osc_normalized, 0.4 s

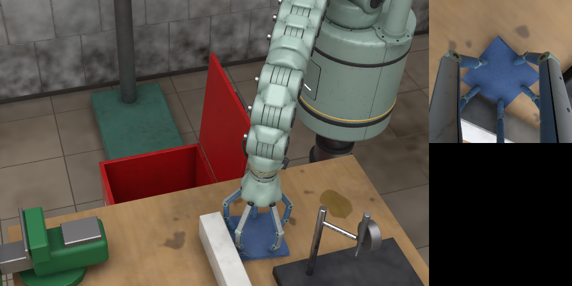R 451 444 877, 2 1 -100, 31 95 1, 93, tips 0 -53 192, 51 -16 191, 31 43 191, -31 42 191, -50 -16 191. Camera 888 1354 2092, -25 -69 -68, -95 31 3

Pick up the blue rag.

[-0.306, 0.008, 0.003, -0.007, 0.025, 0.010, -0.04, 0.000, 0.000, 0.000, 0.000, 0.000, 0.000, 0.000, 0.000, 0.000, 0.000, 0.000, 0.000, 0.000, 0.000, 0.000]
